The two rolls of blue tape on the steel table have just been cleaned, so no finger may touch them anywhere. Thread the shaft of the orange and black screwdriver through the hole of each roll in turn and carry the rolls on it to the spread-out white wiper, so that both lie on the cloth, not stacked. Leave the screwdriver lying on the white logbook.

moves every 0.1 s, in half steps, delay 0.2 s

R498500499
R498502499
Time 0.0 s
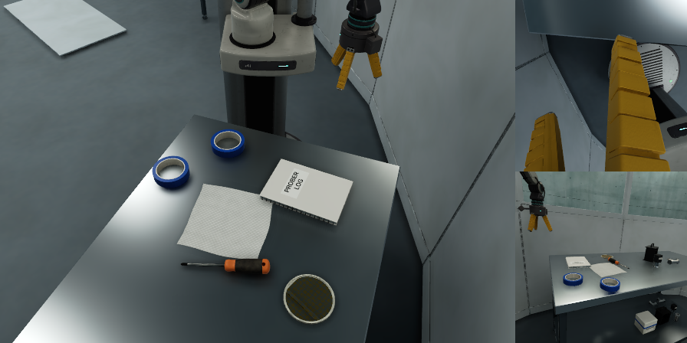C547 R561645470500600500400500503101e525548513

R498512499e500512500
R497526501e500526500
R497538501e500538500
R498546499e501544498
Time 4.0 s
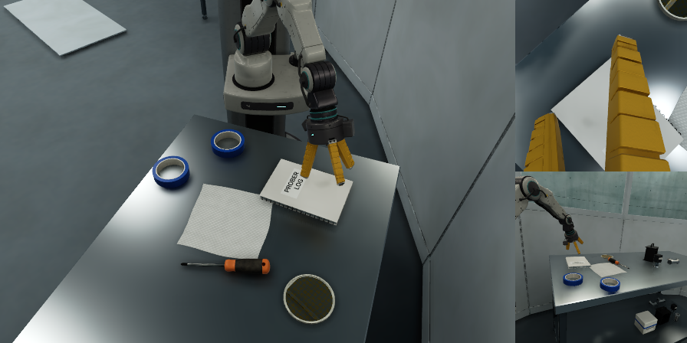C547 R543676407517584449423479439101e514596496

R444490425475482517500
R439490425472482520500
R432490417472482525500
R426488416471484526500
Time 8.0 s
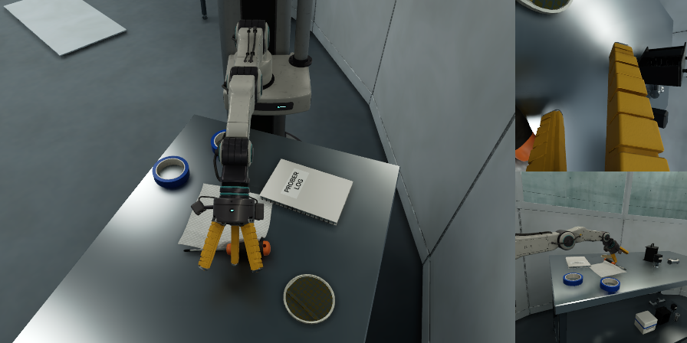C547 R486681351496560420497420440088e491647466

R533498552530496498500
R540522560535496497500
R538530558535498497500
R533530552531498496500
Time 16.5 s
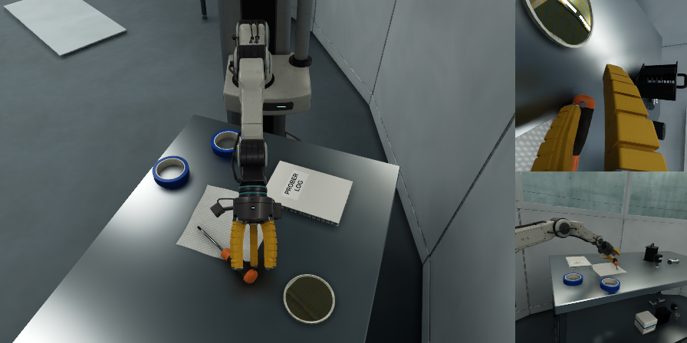C547 R497685353501553415501415447056e495634468

R479496489500502500500
R486480496498502499500
R495462504
R502454508
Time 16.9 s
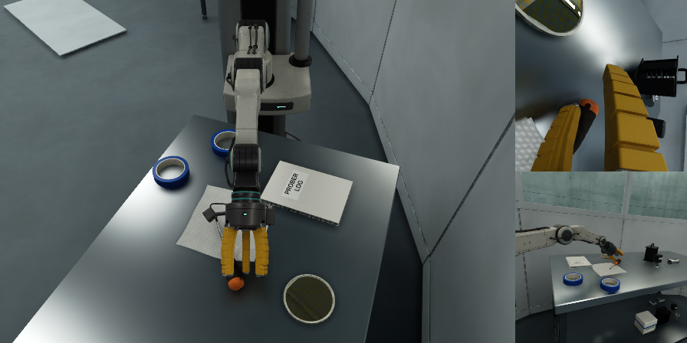C547 R492685349499554416500416446056e493642467

R503460509
R503476507501500498500
hold
hold
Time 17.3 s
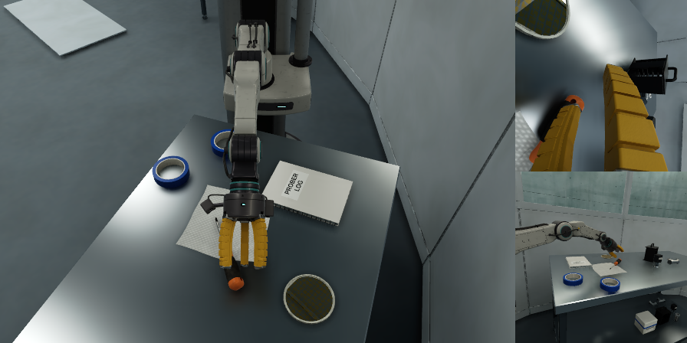C547 R492677350499553415499415447056e493636468

hold
R497500501499508487511
R494500501499518473500
R494500501498528456500
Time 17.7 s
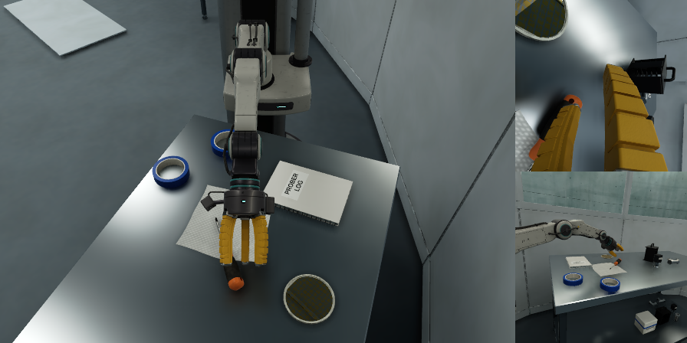C547 R492676351499553415498415447056e494635468

R493500500497536443500
R493500500496540437500
R493502500497538438500
R494500501497534446500
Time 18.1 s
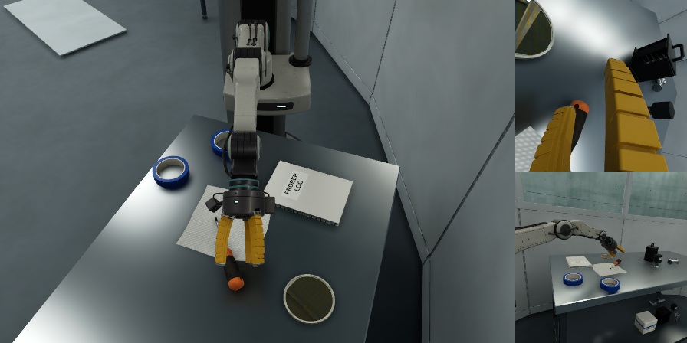C547 R491676351498552415464420452068e493635468

R494500501497530453500
R494500501497530450500
R493502500497534443500
R493500500497534446500
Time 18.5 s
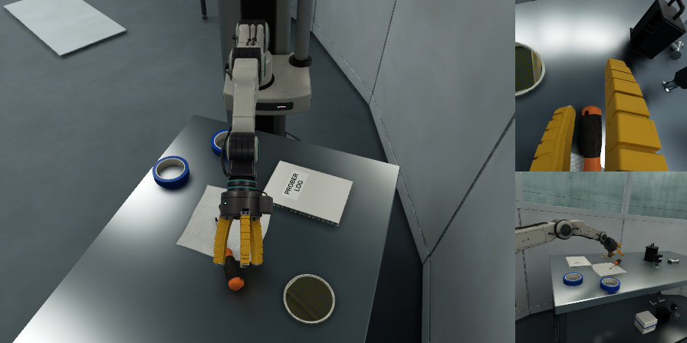C547 R490677350498552414425443468068e493635468

R496500499497530450500
R496500499497530450500
R494502501497532446500
R494500501497534443500
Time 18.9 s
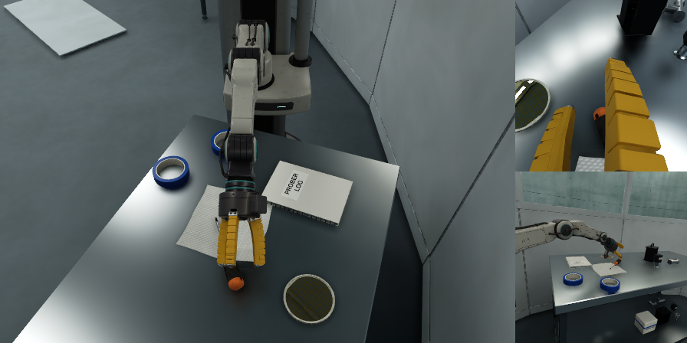C547 R489677350497551414403477489068e492635468

R494500501496532445500
R493500500496530447500
R493500500496530447500
R494500501496532445500
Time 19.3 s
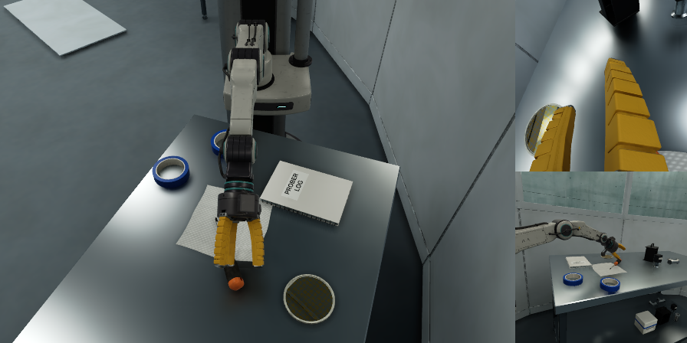C547 R488678350497550413402517513068e492635468

R494502501497534443500
R494500501496530447500
R494500501496528452500
R493500500496530447500
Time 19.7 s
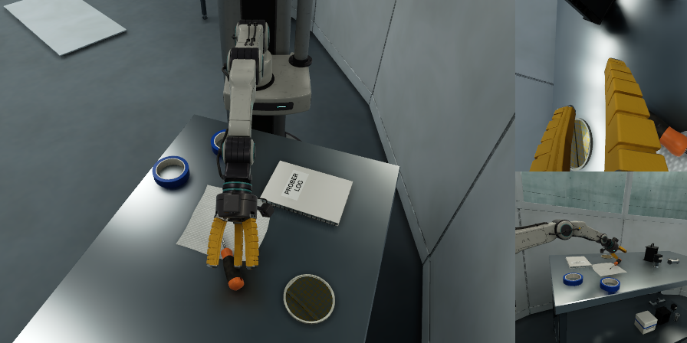C547 R487678350497549413423554534068e491635468

R493500500496534440500
R493502500495536435500
R493502500494536436500
R494512501496528452500
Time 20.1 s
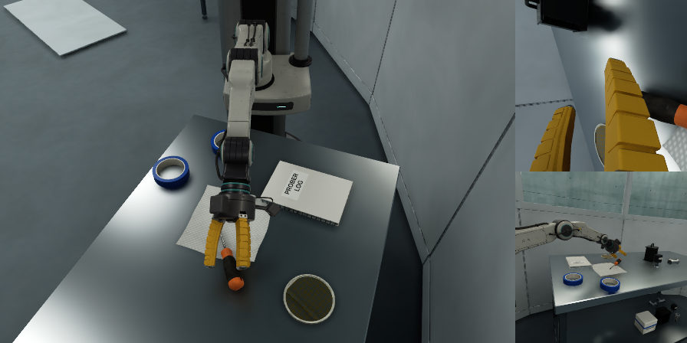C547 R486678350496548412459579545068e491635468

R494522501498518470500
R497516501498508484500
hold
hold
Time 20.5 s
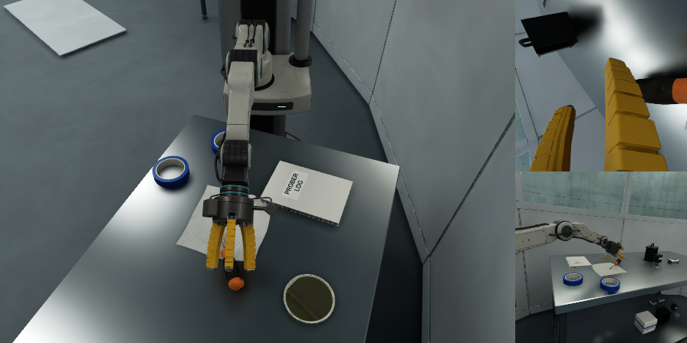C547 R485681350496547412500588547068e491636468

R499498502
R499502502
R499510502
R499522502
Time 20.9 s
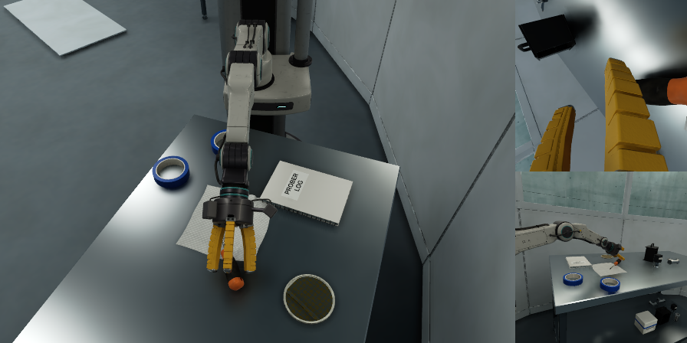C547 R485682350496547412502588547068e491637468

R499528502
R499530502
R497526501
R499524502
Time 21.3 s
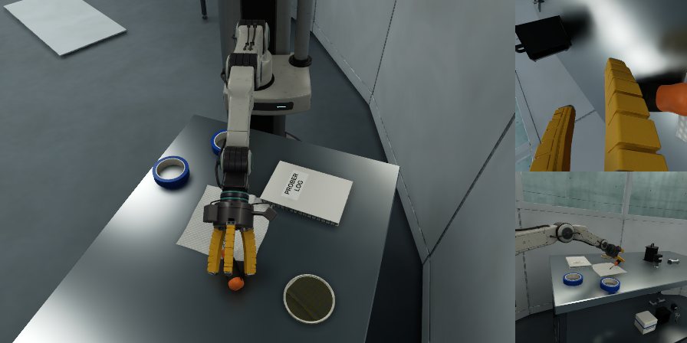C547 R485686350496547412502588547068e490639467

R500512500
R500504500
hold
hold
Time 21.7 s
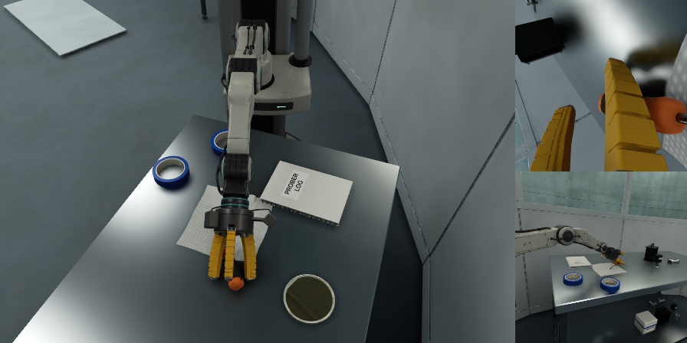C547 R485691350496547412502588547068e490642467

R499498502500500500460
R499498502500500500460
R499498502500500500460
hold
R499498502500500500460
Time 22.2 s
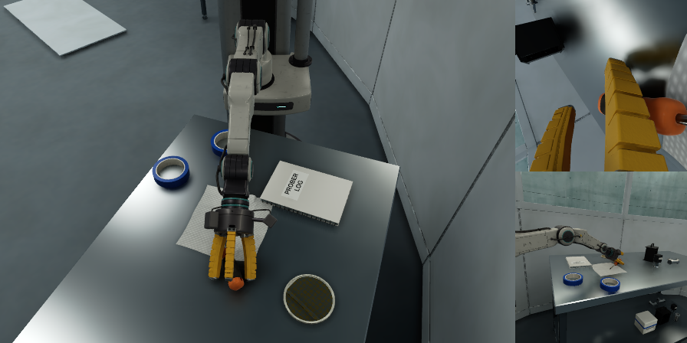C547 R485691350496547412502588547068e490642467

R499498502500500500460
R499498502500500500460
R499500502500500500460
R500500500500500500460
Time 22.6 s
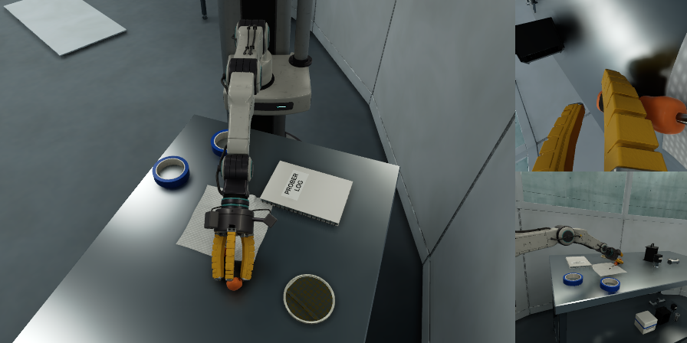C547 R485691350496547412502588547042e490642467

hold
hold
hold
R497498501
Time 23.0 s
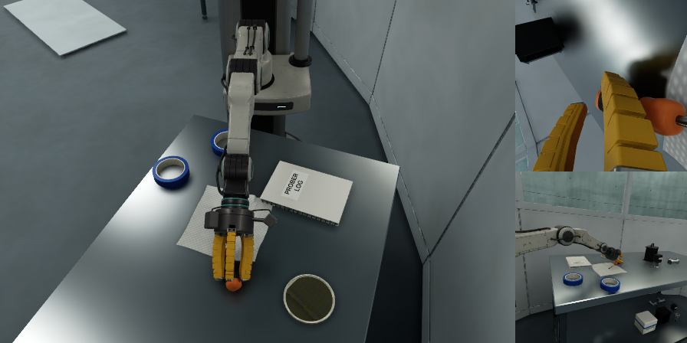C547 R485691350496547412502588547039e490642467

hold
hold
hold
hold
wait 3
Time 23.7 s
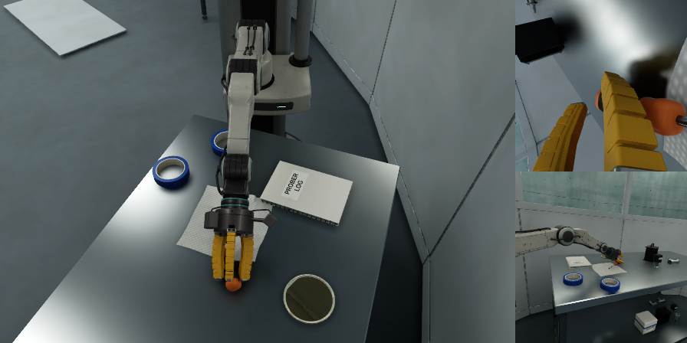C547 R485691350495547412502588547039e490642467

hold
hold
hold
hold
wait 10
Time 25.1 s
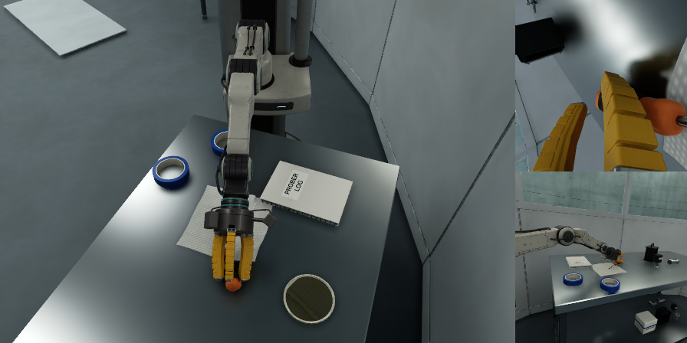C547 R485691350495547412502588547039e490642467

hold
hold
hold
hold
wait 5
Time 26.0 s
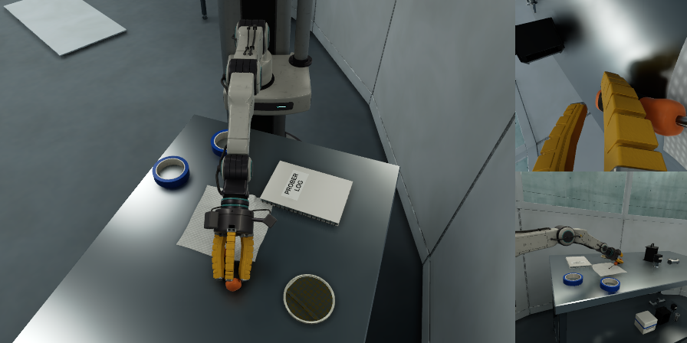C547 R485691350495547412502588547039e490642467

hold
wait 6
R501496503
R502478504
R508458510
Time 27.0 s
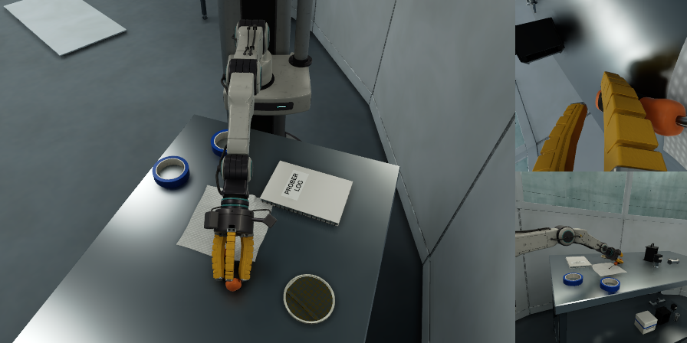C547 R485691350495547412502588547039e490642467

R527458532500496500500
R546472554500494500500
R554484564500492500500
R553492561501492498500
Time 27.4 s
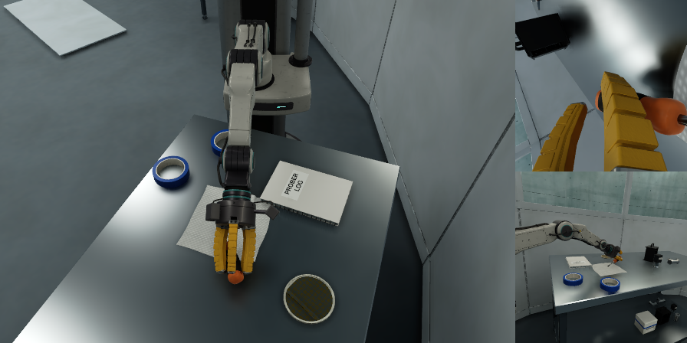C547 R487685352497547412501588547039e492633469

R553496561503492499500
R554498564502490501500
R549496563500492500500
R546498561500492500500
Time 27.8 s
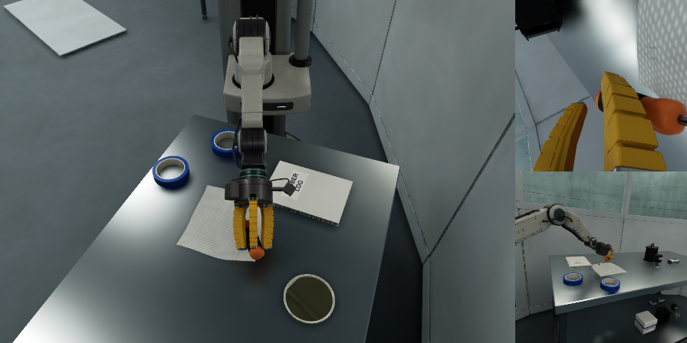C547 R499683366502547412499588547039e496618475

R543498559500492500500
R544498560500492500500
R542496563503492499500
R544496567503490499500
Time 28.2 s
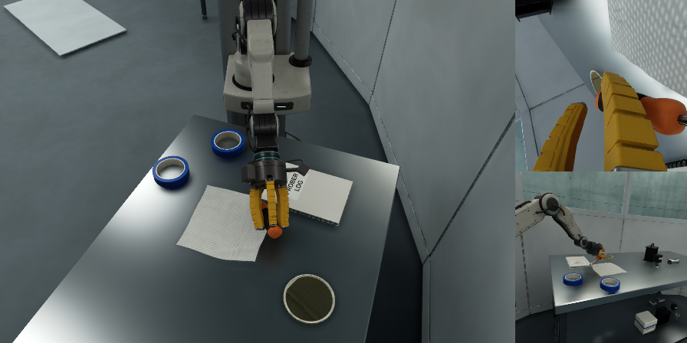C547 R509682379507546412496589546039e500609481

R543496566500490500500
R539498564500490500500
R537502567500492500500
R540508578501490498500
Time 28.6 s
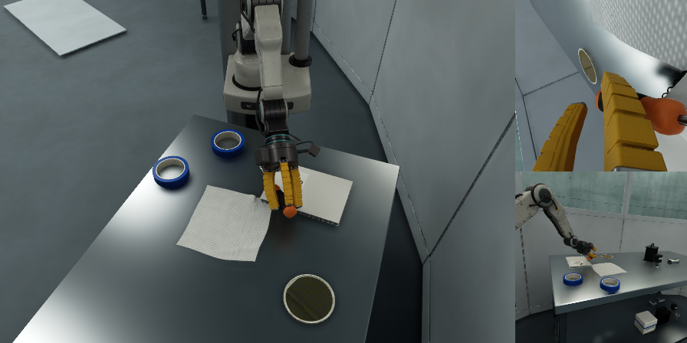C547 R518682393513547413493588546039e504601488

R530520563501492498500
R517530533
R506528509
R501514503
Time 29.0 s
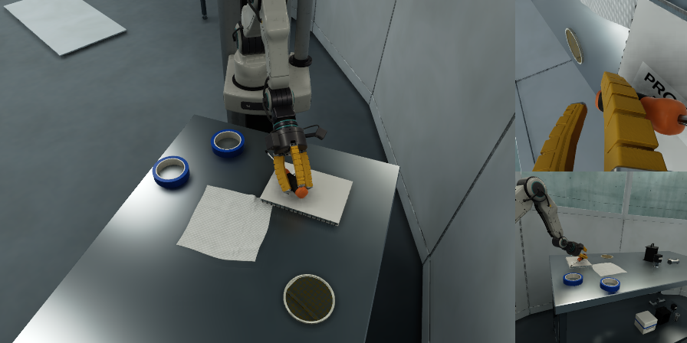C547 R525683408518547413490588546039e507597492

hold
R497500501
hold
hold
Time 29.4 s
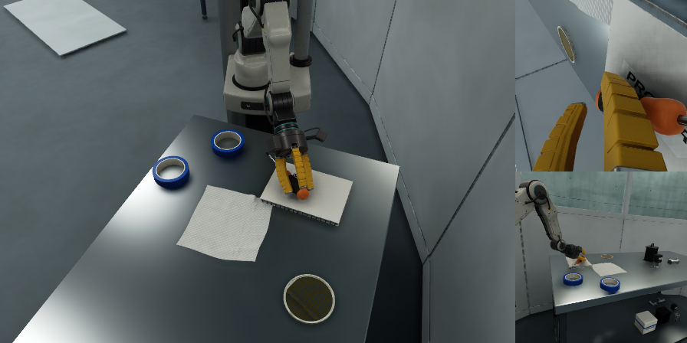C547 R526687409519547414490588546039e508599491

hold
R497498498
hold
hold
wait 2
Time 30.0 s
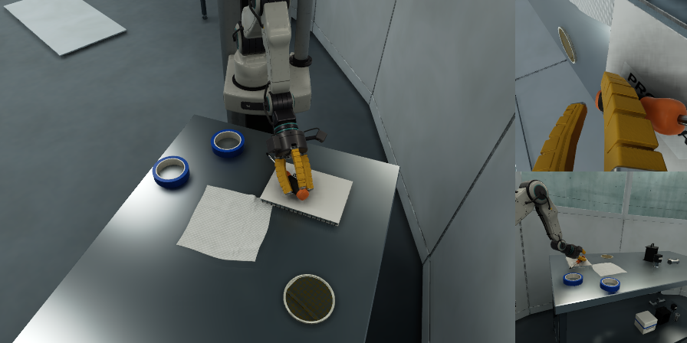C547 R526687409519547414490588546039e508599490

hold
hold
hold
hold
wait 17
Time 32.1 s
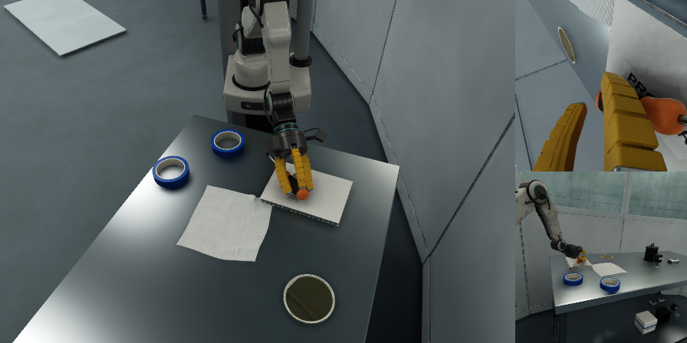C547 R526687409519547414490588546039e508599490

hold
hold
hold
hold
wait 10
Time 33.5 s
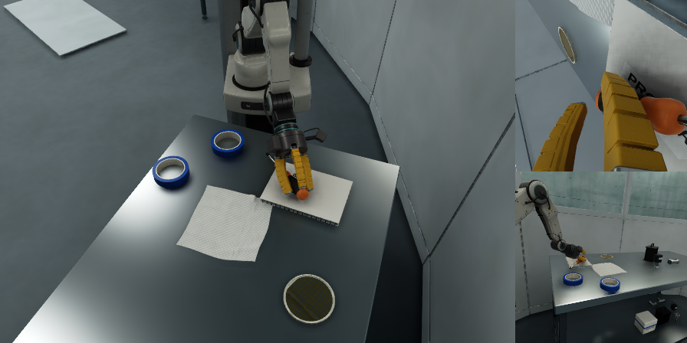C547 R526687409519547414490588546039e508599490

hold
hold
hold
hold
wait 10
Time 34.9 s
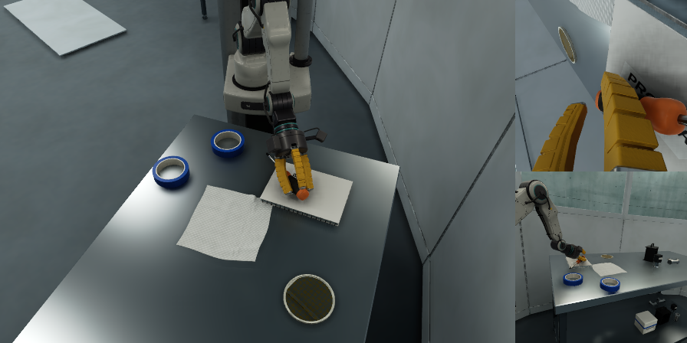C547 R526687409519547414490588546039e508599490

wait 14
R499500502500500500534
hold
hold
R498500499
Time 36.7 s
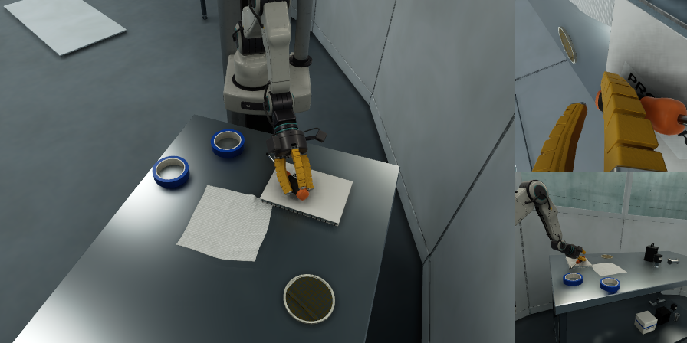C547 R526687409519547414490588546039e508599490

hold
hold
hold
hold
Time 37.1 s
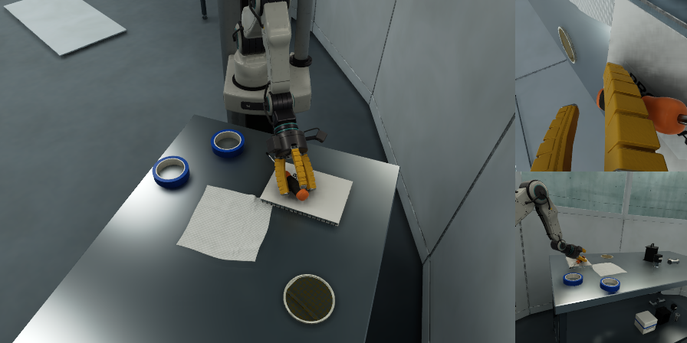C547 R526687409519547414490588546064e508599490

R499496502
R500476500501498503500
R498456499503496507500
R499448494507490519500
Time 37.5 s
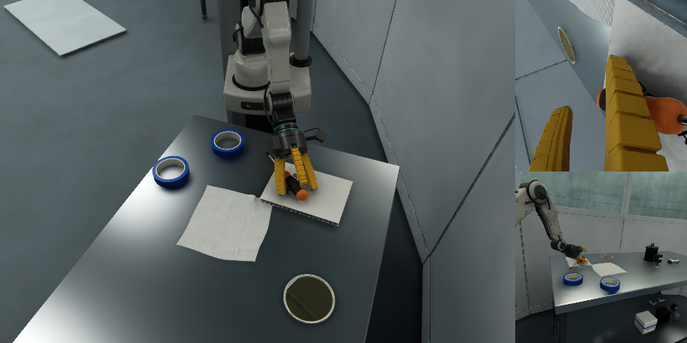C547 R526687409519547414490588546074e508599491

R498456492512484532500
R498472489517476540500
R498488489519472544500
R498496492519472541500
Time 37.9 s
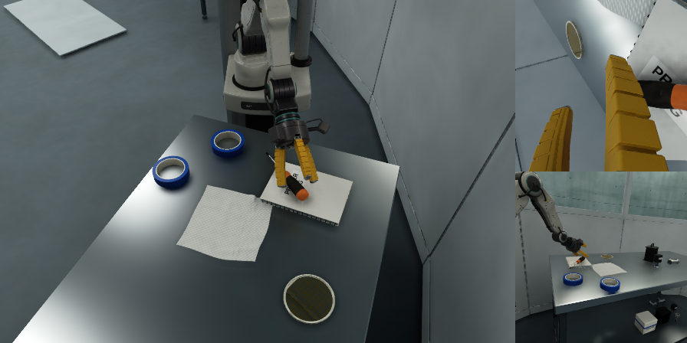C547 R526678408518554418475584549074e506592498

R497498493518472538500
R496500495520468539500
R497504498521464538500
R496506499520464535500
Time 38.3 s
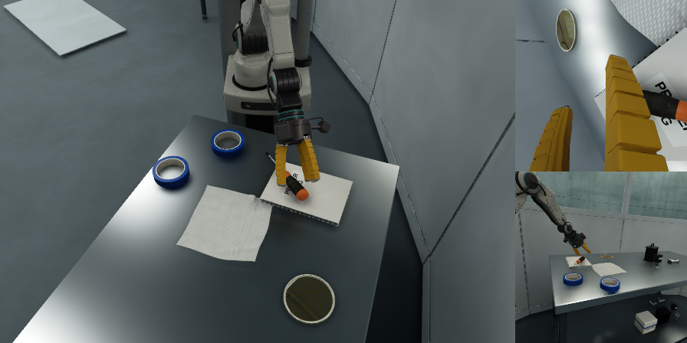C547 R526676406515569429442564550074e506591499

R496506502520464532500
R495506504521462530500
R494506506524458530500
R494508506523458527500
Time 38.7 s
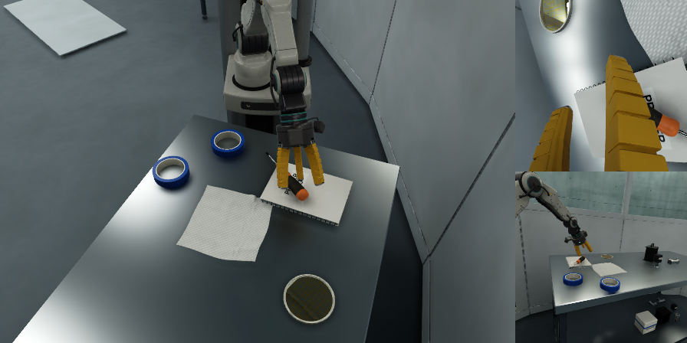C547 R525677405512582444416538538074e506594496

R494506506522460524500
R495506508522458521500
R493506510525454521500
R493506510524454518500
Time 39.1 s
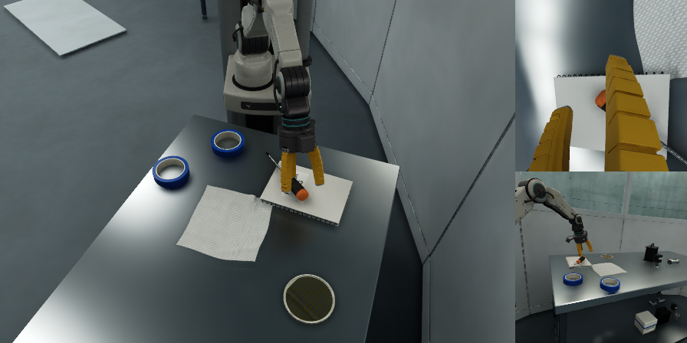C547 R525678406508592462402514514074e507599491

R493506510523456515500
R494506513526452515500
R493506514527450513500
R494512513523456508500
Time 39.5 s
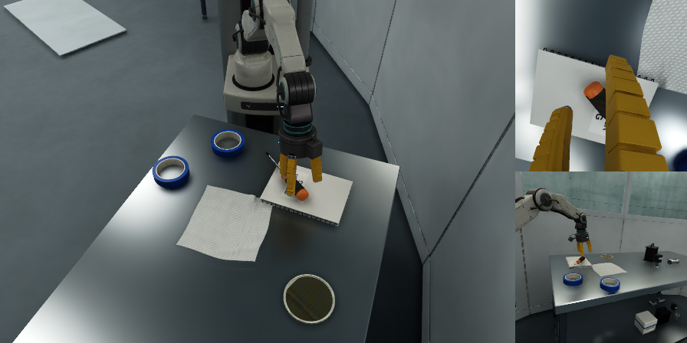C547 R524680408504598480402500482074e508606484

R493518510518466505500
R496514507511482502500
hold
hold
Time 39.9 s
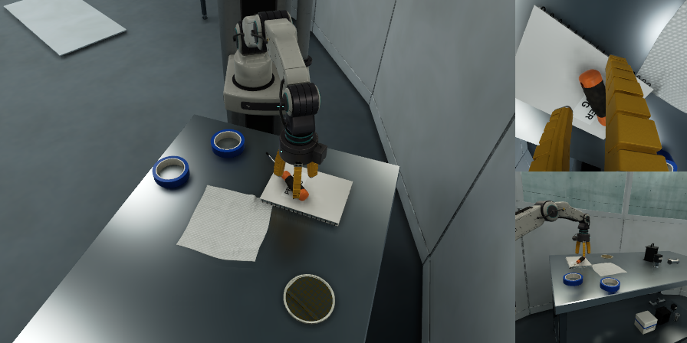C547 R523682411500600498412499452074e509617477

R499498502500500500500
hold
R498500499
R498512499500502500500
R497524501
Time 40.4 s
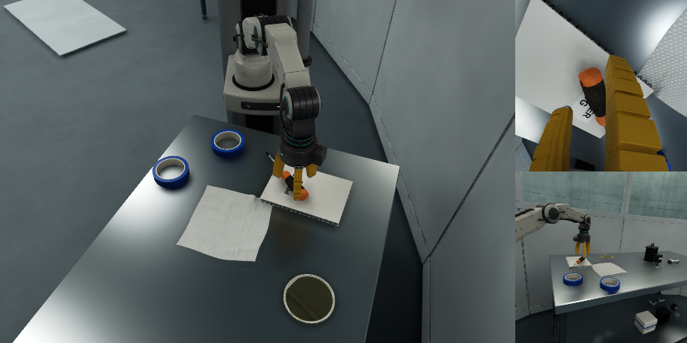C547 R523683411500600500414500450074e509618476

R497534501500502500500
R497538501500502500500
R497534501
R497522501
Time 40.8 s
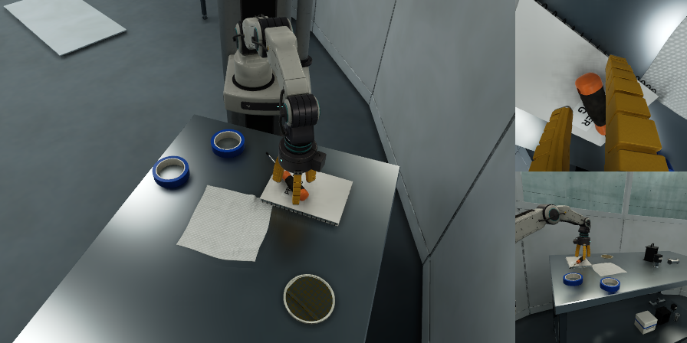C547 R522688411500600500413500451074e509619476

R497510501
hold
hold
hold
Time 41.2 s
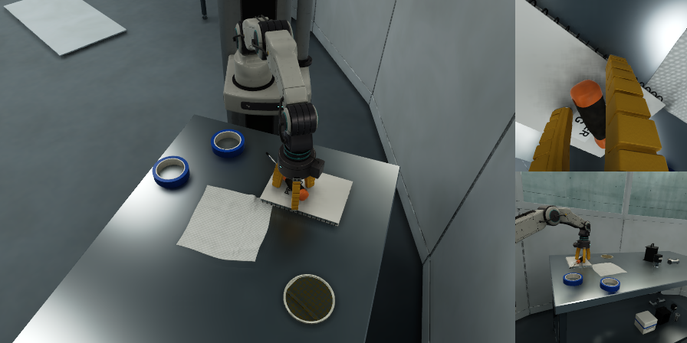C547 R522693411500600500413500451074e509621475

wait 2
R500498500
hold
R501498503
hold
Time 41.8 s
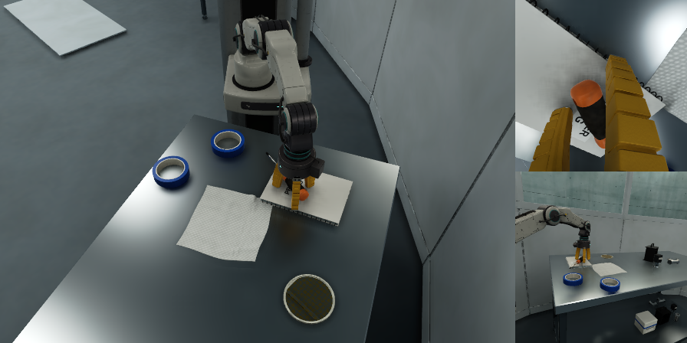C547 R522693411500600500413500451074e509621475

hold
R497500501500500500460
R497500501500500500460
R497500501500500500460
hold
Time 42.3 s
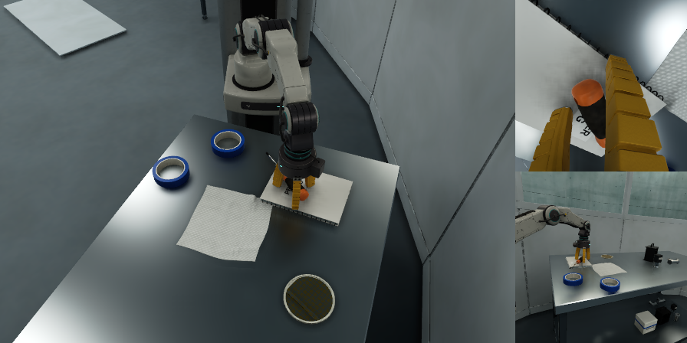C547 R522693411500600500413500451074e510620475

R498498499500500500460
R500498500500500500460
R499500502500500500460
R499500502500500500490
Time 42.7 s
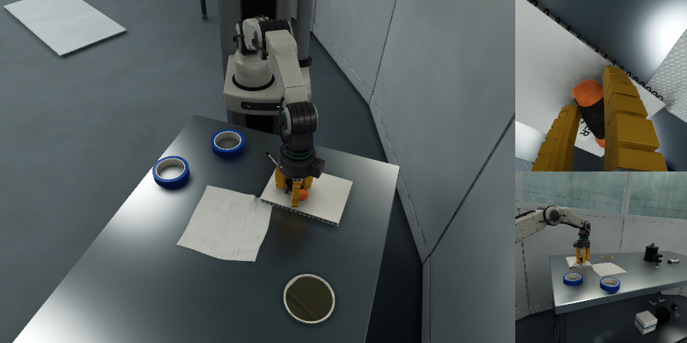C547 R522692411500600500413500451049e509621475

R497498501500500500490
R497498501500500500490
R497494501500500500490
R497476501500502500490
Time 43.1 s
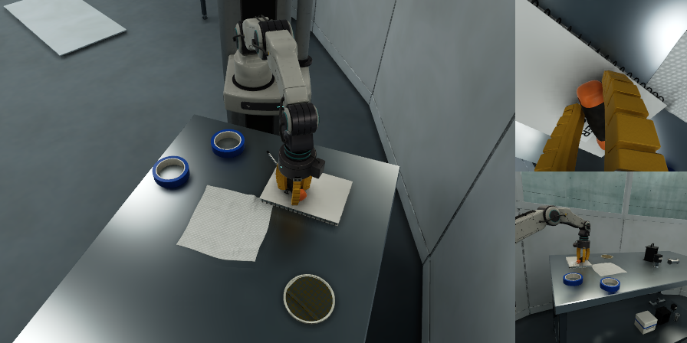C547 R522693411500600500413500451043e510621475

R493456503498502499490
R476446508494508498500
R455444514491514499500
R440454518488520497500
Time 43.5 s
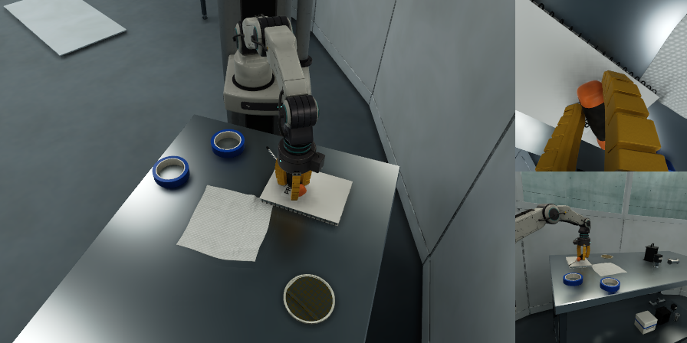C547 R522687411500600499412500452042e509619476

R432468520485522497490
R431478522485522497500
R433478518485524497500
R433476518485524497500
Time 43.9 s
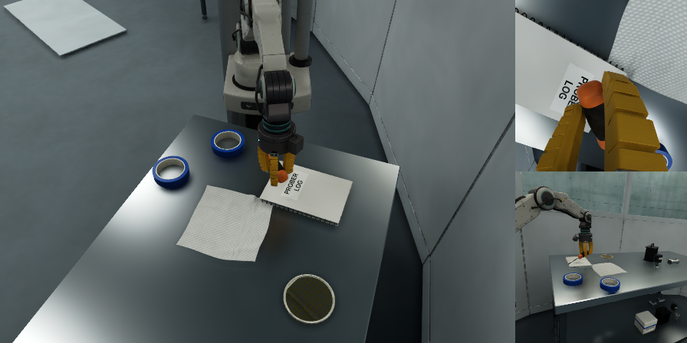C547 R509678415501599489406497466041e502604485

R429474521484524499500
R427474524482526498500
R427474524482526498500
R430474523482526498500
